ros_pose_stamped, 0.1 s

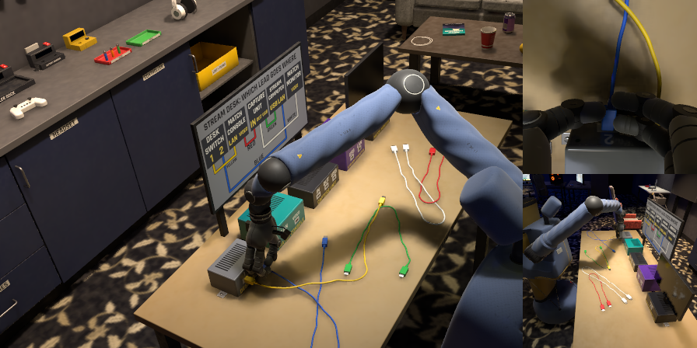R 627 318 835, -3 10 -99, -37 92 10, 7, tips 0 -16 159, 15 11 160, -15 15 160. Base. Camera -437 959 2022, 69 -44 -57, -61 -78 -13
pose: {position: {x: 0.6270, y: 0.3179, z: 0.8354}, orientation: {x: 0.190, y: -0.980, z: -0.051, w: 0.005}}
gripper: {position: 0.0070}
thumb: {thumb_x: 0.0000, thumb_y: -0.0165, thumb_z: 0.1588}
index: {index_x: 0.0152, index_y: 0.0109, index_z: 0.1599}
middle: {middle_x: -0.0152, middle_y: 0.0152, middle_z: 0.1598}
base: {forward: 0.0000, left: 0.0000, turn_left: 0.000}

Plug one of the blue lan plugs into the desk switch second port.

pose: {position: {x: 0.6271, y: 0.3179, z: 0.8352}, orientation: {x: 0.189, y: -0.981, z: -0.051, w: 0.006}}
gripper: {position: 0.0000}
thumb: {thumb_x: 0.0000, thumb_y: -0.0065, thumb_z: 0.1518}
index: {index_x: 0.0152, index_y: 0.0039, index_z: 0.1549}
middle: {middle_x: -0.0152, middle_y: 0.0062, middle_z: 0.1548}
